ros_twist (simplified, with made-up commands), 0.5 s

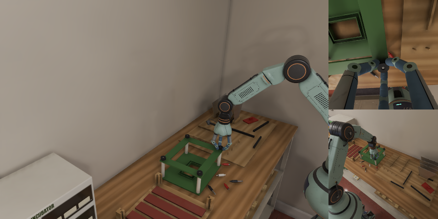R 518 111 950, 0 0 -100, -57 -82 0, 20, tips 0 -18 146, 17 4 146, -15 11 147. Base. Camera 65 1248 1739, 53 -73 -44, -80 -60 2

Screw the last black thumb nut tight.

twist: {linear: {x: 0.000, y: 0.000, z: 0.000}, angular: {x: 0.00, y: 0.00, z: 0.00}}
gripper: {position: 0.036}
thumb: {thumb_x: -0.002, thumb_y: -0.049, thumb_z: 0.014}
index: {index_x: 0.066, index_y: 0.006, index_z: 0.022}
middle: {middle_x: -0.043, middle_y: 0.053, middle_z: 0.023}
cmd_vel: {linear: {x: 0.000, y: 0.000}, angular: {z: 0.000}}
